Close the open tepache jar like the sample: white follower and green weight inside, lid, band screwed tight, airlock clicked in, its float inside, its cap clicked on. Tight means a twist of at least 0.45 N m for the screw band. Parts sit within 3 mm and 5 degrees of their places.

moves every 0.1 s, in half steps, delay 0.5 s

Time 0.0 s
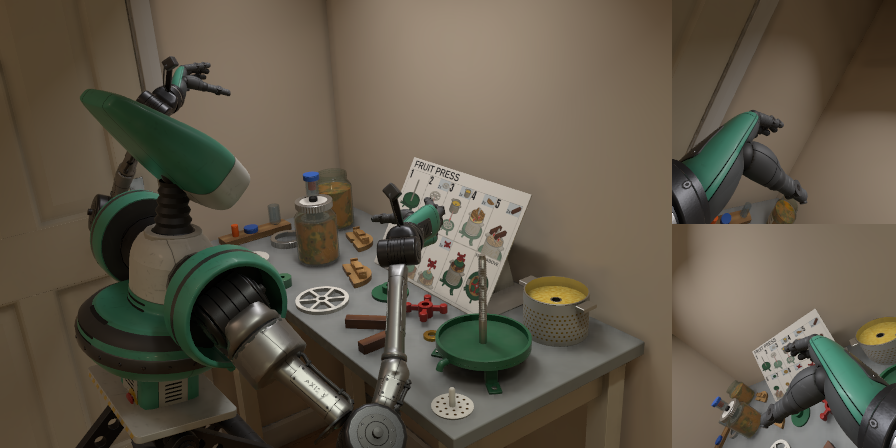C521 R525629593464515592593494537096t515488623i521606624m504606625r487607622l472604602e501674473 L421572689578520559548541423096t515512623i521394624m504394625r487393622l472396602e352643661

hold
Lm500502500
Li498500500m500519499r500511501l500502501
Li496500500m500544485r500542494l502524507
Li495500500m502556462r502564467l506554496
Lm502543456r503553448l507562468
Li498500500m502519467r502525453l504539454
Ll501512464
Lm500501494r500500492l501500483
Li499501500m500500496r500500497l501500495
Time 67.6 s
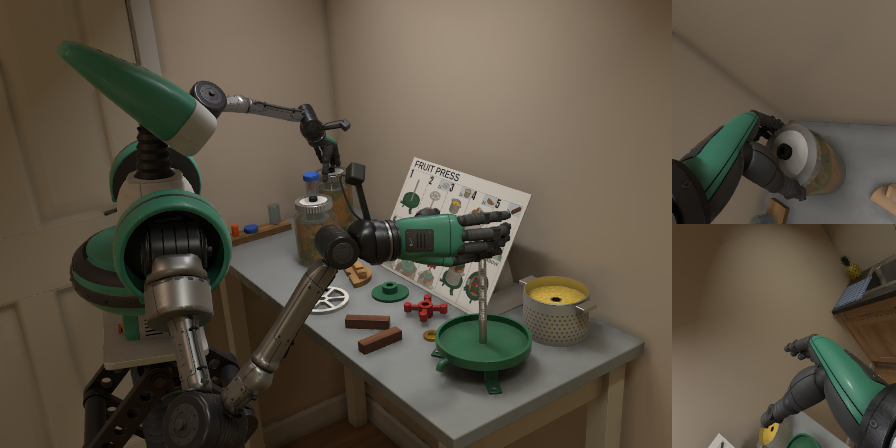C521 R544601509559515579580494441096t515488623i521606624m504606625r487607622l472604602e441660471 L481661773501600503470503405095t515509624i522397625m503400626r488402622l472402606e409589697

L498522502500540500500t496444498i500532501m503514500r501506500
L497522503500526500500
Lr500502500
hold
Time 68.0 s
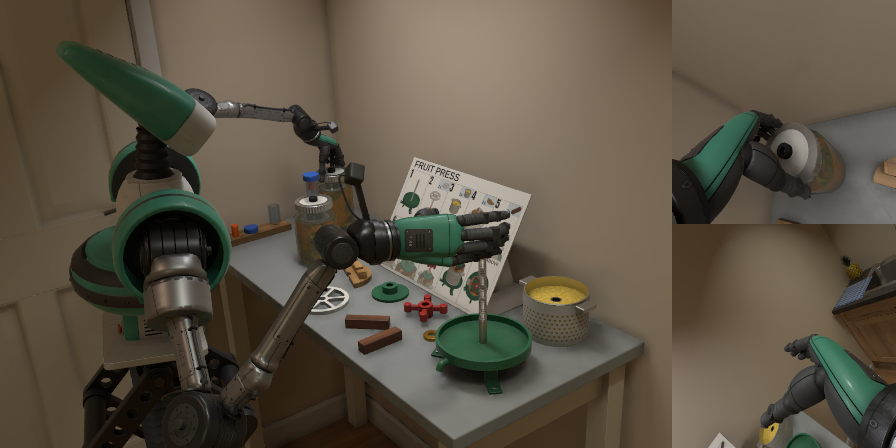C521 R544601509559515579580494441096t515488623i521606624m504606625r487607622l472604602e441660471 L481661773501600502442502419094t522509624i521399625m501401625r487406622l472405607e403594701

L497522503502506500500
Lt492445498r501504500
hold
L497522503500504500500
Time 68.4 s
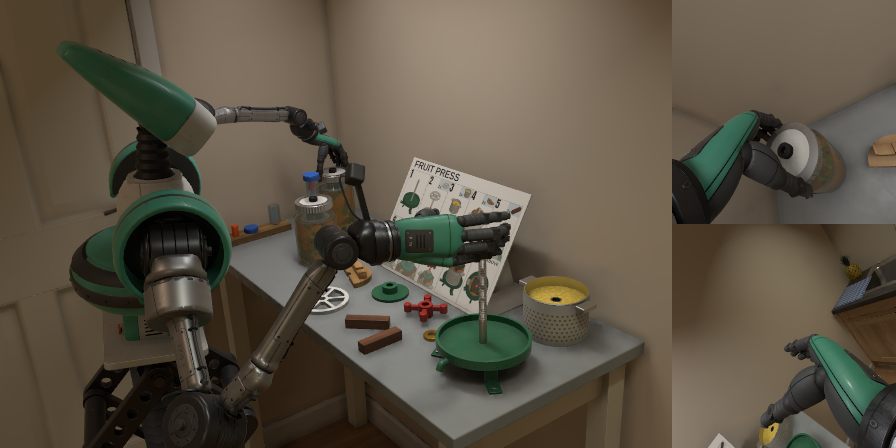C521 R544601509559515579580494441096t515488623i521606624m504606625r487607622l472604602e441660471 L481661773502600501424502435094t524509624i521399625m501402625r487408622l472405607e401599702

L497526503t491443498i500533502m503515500r501502500
L497530503500506500500
L497532503500510500500t494443498
L497532505500514500500
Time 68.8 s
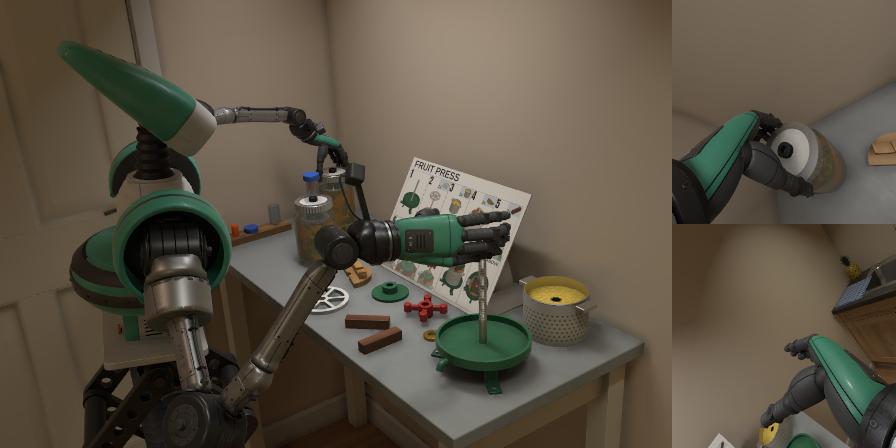C521 R544601509559515579580494441096t515488623i521606624m504606625r487607622l472604602e441660471 L481661773502600502423503436094t525509624i521398624m501402625r487408622l472405607e401599702

L499532504500522502500
L498532502500524502500
L498532502500518500500t491443498r500501500
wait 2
L498532502500508502500
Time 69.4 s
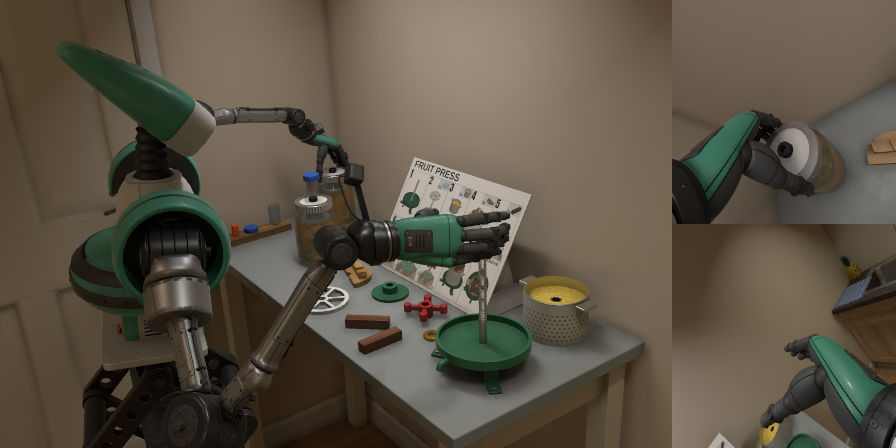C521 R543601508559514579580494441096t515488623i521606624m504606625r487607622l472604602e441660471 L481661773503600501421503438094t527508624i521398624m501402625r487407621l472405607e401600702

hold
hold
L502520500500498500500i500534502r501500500
L506508499500488500500t493458502i500525503m503511501l500501501
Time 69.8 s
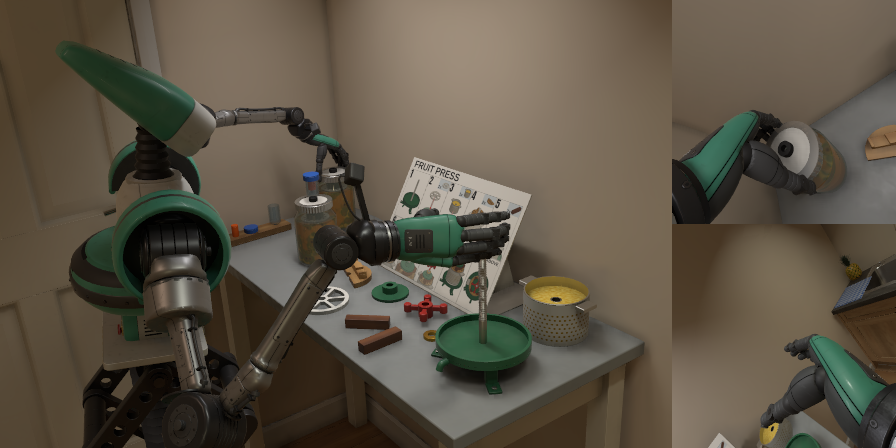C521 R543601508559515579580494441096t515488623i521606624m504606625r487607622l472604602e441660471 L481661773503600501417503445093t530508624i520398624m500402625r487407621l472405607e402602703

L506504499500488500500t498486503i500508502m501504501r500501500l500500501
L506500499502492500500t504500500i499499500m499500500r500501500l500499500
L504500499502496500500t505500499i499498500m499499500r500499500l500498499
Lt505500499i499498500m500498500r500498500
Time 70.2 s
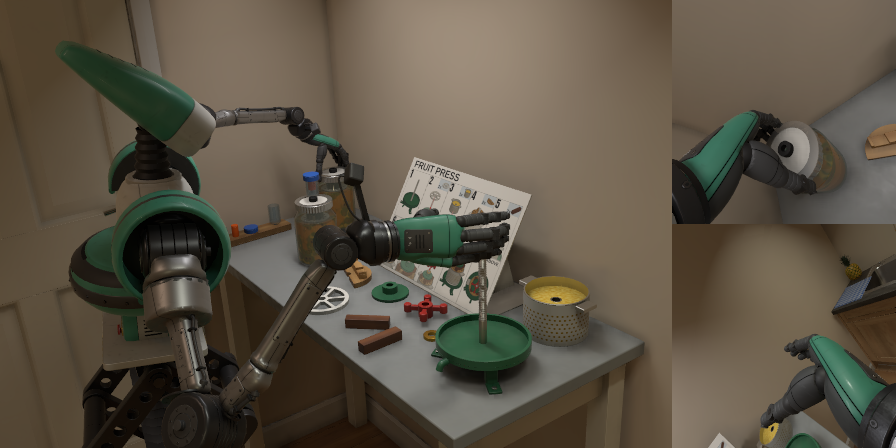C521 R543601508559514579580494441096t515488623i521606624m504606625r487607622l472604602e441660471 L481661773503600502416503445093t530508624i520398624m500402625r487407621l472405607e402602703

L502500500500496498500t502501499i499498500m500498500r500497500l500496498
L502500500t500505497i499495498m501493500r500493500l500494497
Lt493512493i500490495m502486496r500484498l500490495
Lt493512493i501492495m503488495r501482496l500489494
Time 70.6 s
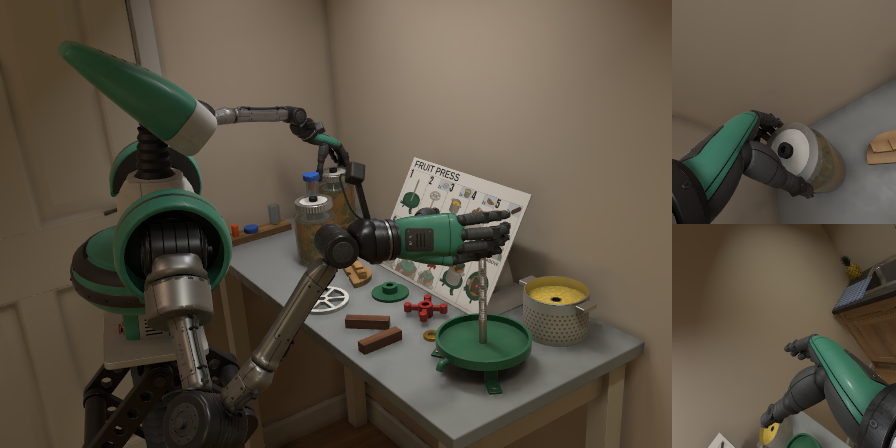C521 R544601509559515579580494441096t515488623i521606624m504606625r487607622l472604602e441660471 L482661773502600501421502438096t525510624i521397624m500401625r487407621l472406607e401599702

Lt489507497i501491495r501487496l499487492
Lt492500500i501494496m502498498
Lt496497502l500496497
Ll500498498
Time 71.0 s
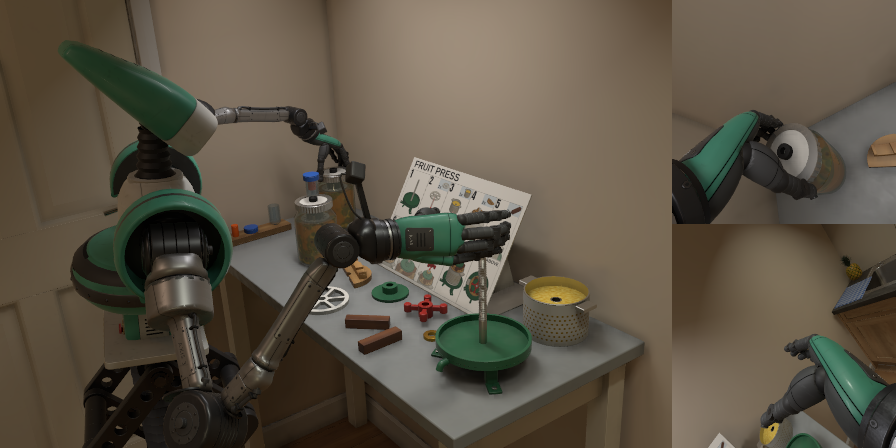C521 R544601509559515579580494441096t515488623i521606624m504606625r487607622l472604602e441660471 L482661773502600501423503437096t529513622i520393624m500398625r487403621l472403606e401599702

L500492500
L500480500t499500500
L500466500t497500500l499497498
L498458500500498502500
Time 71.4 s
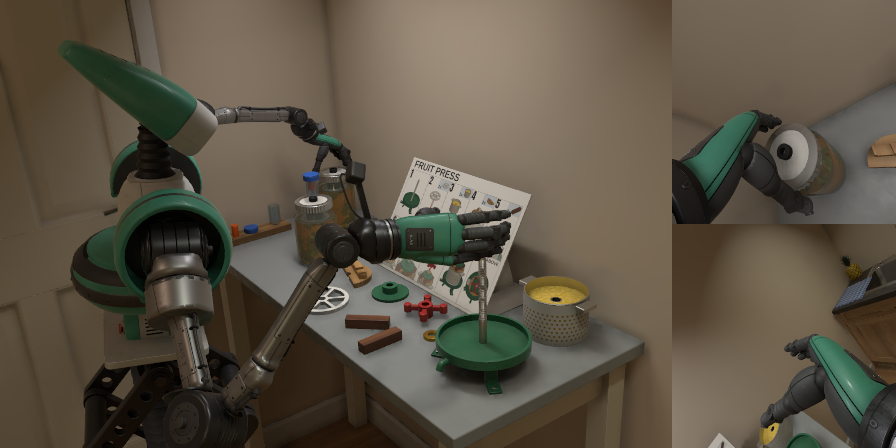C521 R544601509559515579580494441096t515488623i521606624m504606625r487607622l472604602e441660471 L482661773502600501423503437096t519523617i520388621m503386620r488386618l472390598e401599702

L498456500
L500464498l500499499
L500478498
L500490500
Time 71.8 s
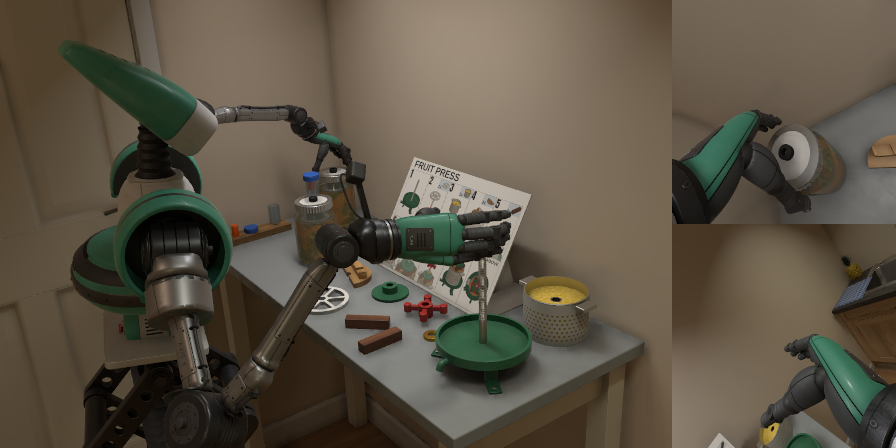C521 R544601509559515579580494441096t515488623i521606624m504606625r487607622l472604602e441660471 L483659773502600501423503436096t518520618i521388621m504386620r488385617l473391599e401598702

hold
hold
hold
Li500497498m500501501
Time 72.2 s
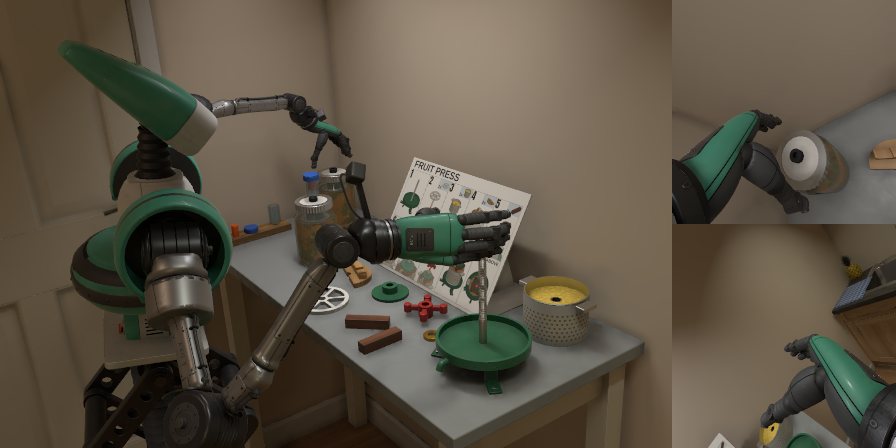C521 R544601509559515579580494441096t515488623i521606624m504606625r487607622l472604602e441660471 L482651773502600502423502436096t515520618i521388621m504386620r488385617l472388597e400596701

Lt500498501i499499499m500519502r500508502l500502501
Lt500496503i496503501m501549491r500542500l500518508
Lt500492505i495505502m502563468r501569475l505556504
Li496504501m502550455r502561454l507569476
Lr502533451l506551456
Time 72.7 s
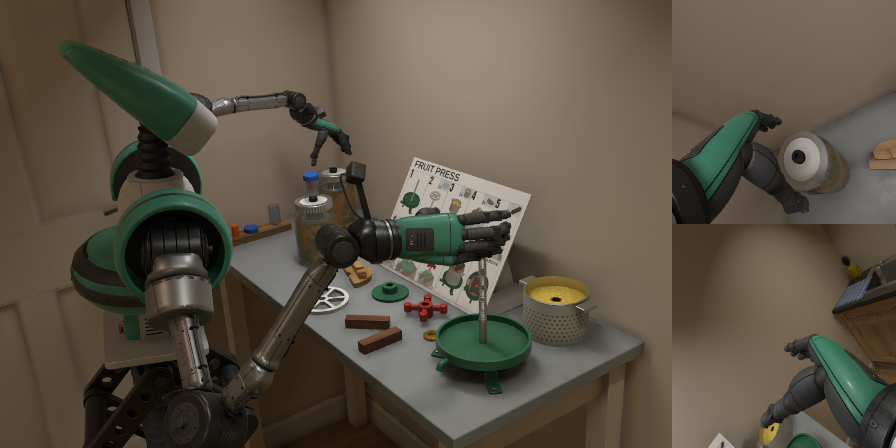C521 R544601509559515579580494441096t515488623i521606624m504606625r487607622l472604602e441660471 L482650773502600502423502436096t515520618i521388621m504386620r488385617l472388597e400595701

Lm501506486r501509474l502519462
Lm500501494r501501489l500501481
Lm500500496r500500496l501500494
hold
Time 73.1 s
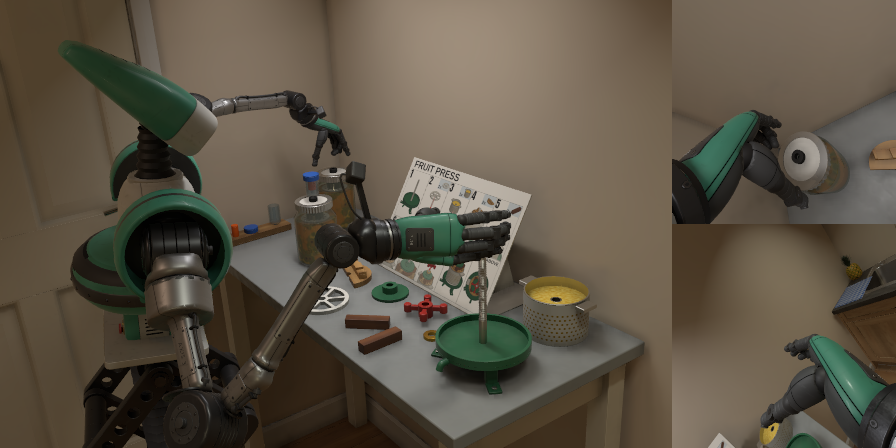C521 R544601509559515579580494441096t515488623i521606624m504606625r487607622l472604602e441660471 L482650773502600502423502436082t515515622i516393623m504443603r489442608l474425606e400595701

hold
Lr500500499
hold
L498500500t500494501i500508502
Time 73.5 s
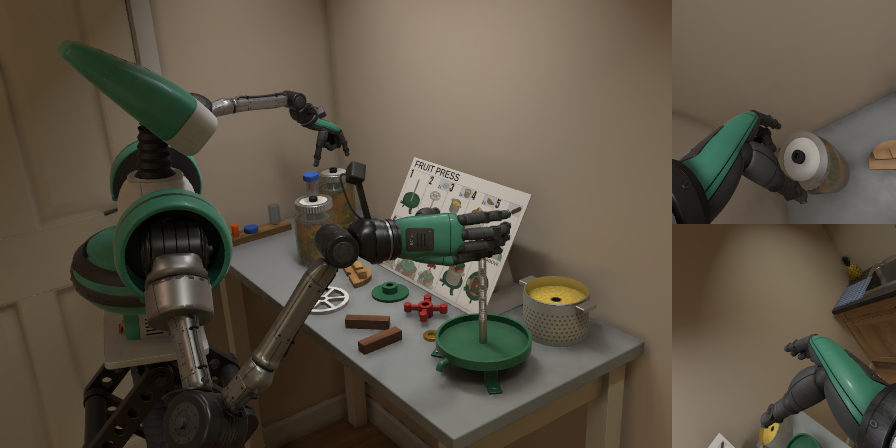C521 R544601509559515579580494441096t515488623i521606624m504606625r487607622l472604602e441660471 L482650773502600502423502436072t515512623i515394623m506456577r490460569l478460562e400595701

L488498501500494498500t500488501i500514502
L475498499501486494500t500485501i500517502
L461496498499476488500t500487500i500513500e439496503
L450498496497470486500t500488500i500511500
L444498496497468484500t500495500i500503500
L444500496497468486500t501479499i501519499m500500498r500500498l500500498e417564505
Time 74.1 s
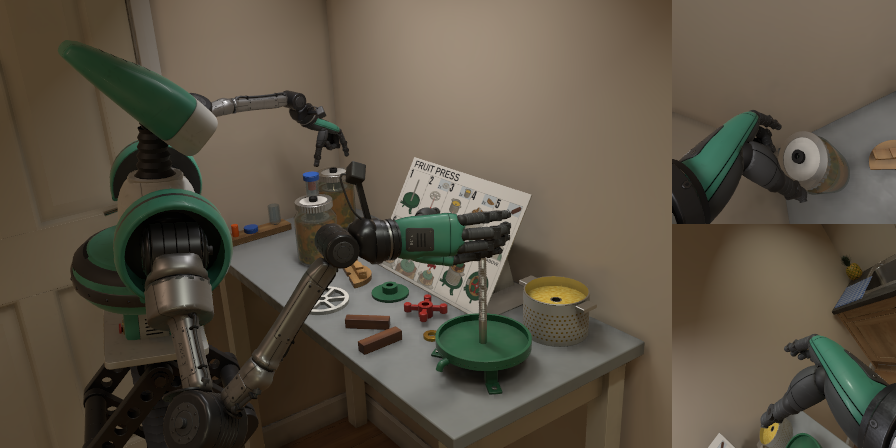C521 R544601509559515579580494441096t515488623i521606624m504606625r487607622l472604602e441660471 L482650773502600502423502436066t515509624i515398625m506456574r490460566l479461560e400595701

L452504496497472486500t500495500i500504500m500500501r501500500l500500499e432622506
L464504495498476488500m500500501r500500501l500500501e463654500
L470508494498478490500m500500501r500500501l500500501
L465506497498474490500
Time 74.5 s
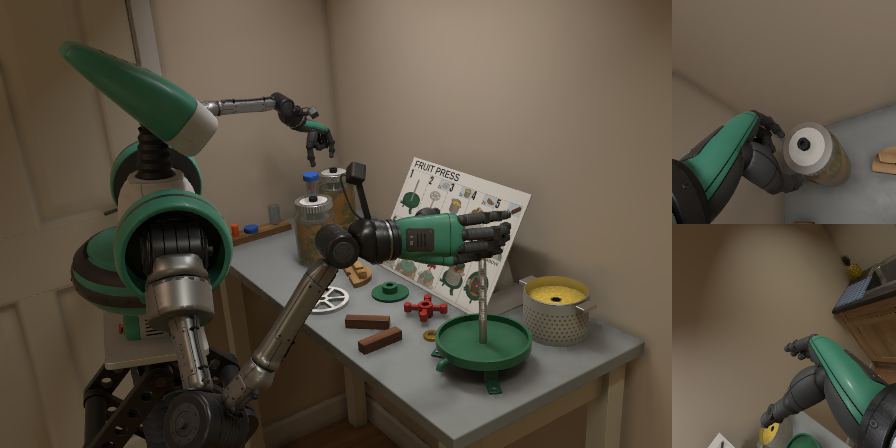C521 R544601509559515579580494441096t515488623i521606624m504606625r487607622l472604602e441660471 L474650772509600501436507423041t515492624i515416625m506456574r490460566l479461560e389595702

L454516495498470488500
L448520495497466486500
L446528495497464484500
L448532497497464484500
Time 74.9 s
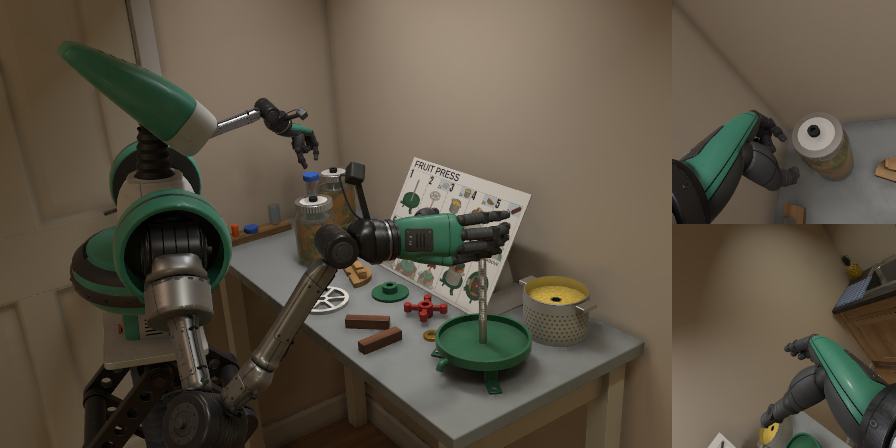C521 R544601509559515579580494441096t515488623i521606624m504606625r487607622l472604602e441660471 L467651770519598502452511413031t515485624i515422626m506456575r490460566l479461560e376617703

L448534497495464485500
L450534494495462485500
L451534492497462484500
L451534492497464484500
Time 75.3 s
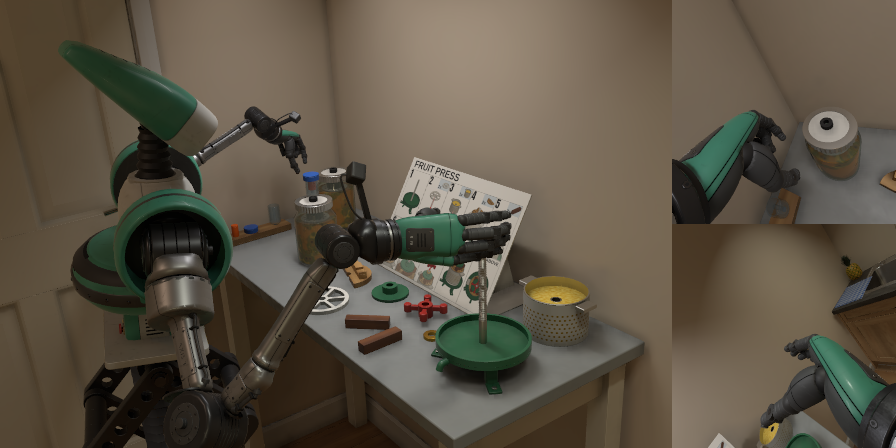C521 R544601509559515579580494441096t515488623i521606624m504606625r487607622l472604602e441660471 L459654769528596506474513404033t515486624i515421626m506456574r490460566l479461560e373637698

L452532494497464484500
L454534493497464484500e486536464
L456534493497464484500e486534464
L456532493497466484500
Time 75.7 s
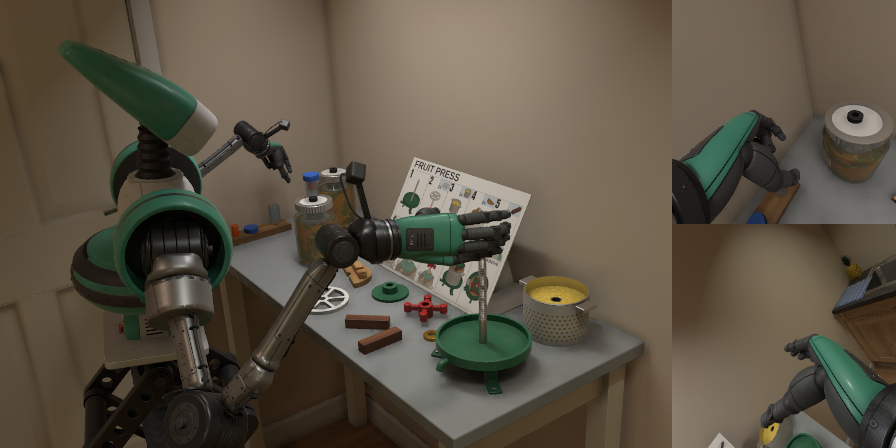C521 R544601509559515579580494441096t515488623i521606624m504606625r487607622l472604602e441660471 L449661768537592511501512401033t515486624i515420626m506456574r490460566l479461560e369650691

L458530493497468484500
L462526494497470486500
L471522496498476490500
L481514498498484492500
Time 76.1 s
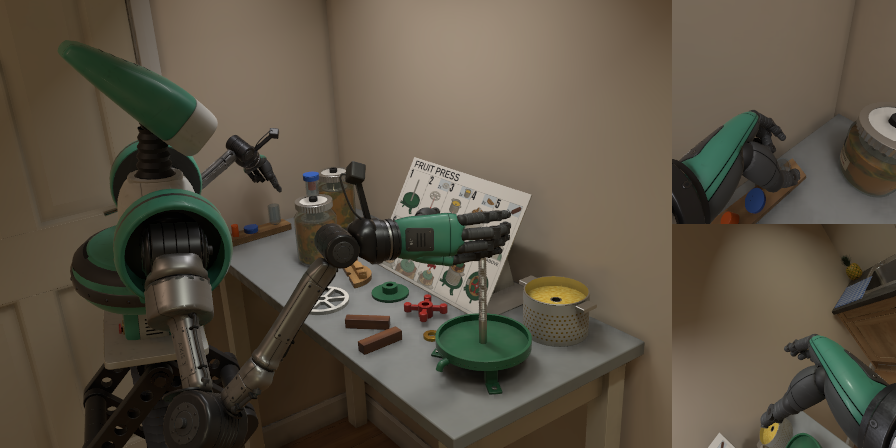C521 R544601509559515579580494441096t515488623i521606624m504606625r487607622l472604602e441660471 L439668767543588520528508404033t515486624i515420626m506456574r490460566l479461560e366659683

L491506498499492496500
L496502499
L500500500
hold
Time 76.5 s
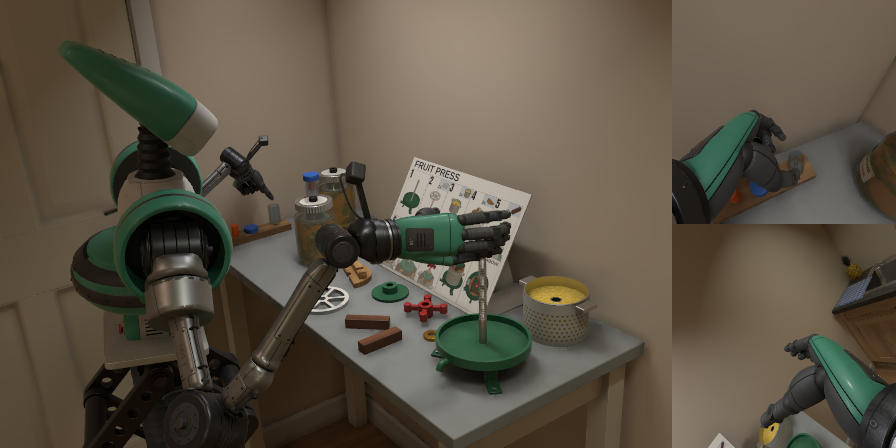C521 R544601509559515579580494441096t515488623i521606624m504606625r487607622l472604602e441660471 L431674766547584528549502413033t515486624i515420626m506456574r490460566l479461560e364666675

hold
hold
L507516503
L516532507
L521542510498500500500e509500504
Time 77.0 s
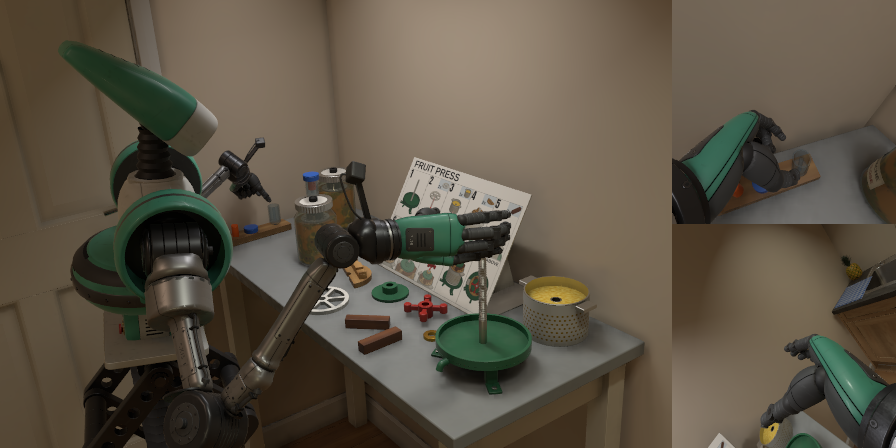C521 R544601509559515579580494441096t515488623i521606624m504606625r487607622l472604602e441660471 L429675766547583530554500416033t515486624i515420626m506456574r490460566l479461560e365668673

L521540512t500496500i500503500
L519534512t500494500i500505500
L516526509t500494500
L509516506t500495500i500505500
Lt500496500i500505500
